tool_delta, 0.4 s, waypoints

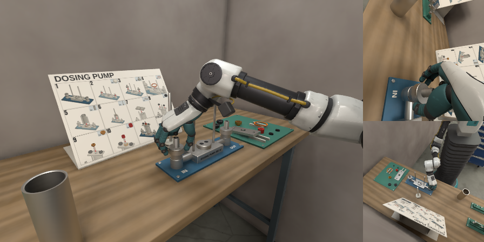R -17 243 469, -5 97 25, -98 0 -21, 46, tips 15 16 124, 24 77 125, 6 77 126, -10 40 66, -22 39 60. Base. Camera 1133, 0 33 95, 100 1 0

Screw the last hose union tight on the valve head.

R500500500500500502478t500506500i500491500m500493500r500500500l500500500 B500500500
